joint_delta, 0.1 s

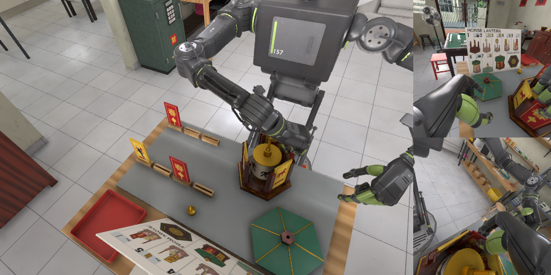R joints 88 8 -88 77 122 -67 -57, 408 118 152, -6 5 -100, -49 87 7, 0, tips 14 40 124, 23 54 125, 6 54 125, -10 43 56, -22 41 51. L joints 26 76 -26 111 94 -45 35, 469 276 164, 0 -65 -76, -100 0 1, 34, tips 15 -13 124, 15 -80 125, 6 -44 74, -10 -40 66, -21 -39 60. Torso joints 410. Base. Camera 876 152 732, -52 -37 -76, -50 86 -8

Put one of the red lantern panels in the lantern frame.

R498499498498499500498500t500502499i500498500m500499500r500500500l500500500 L501499500499500499499501t500500500i500499500m500500501r500500500l500500500 B500500500
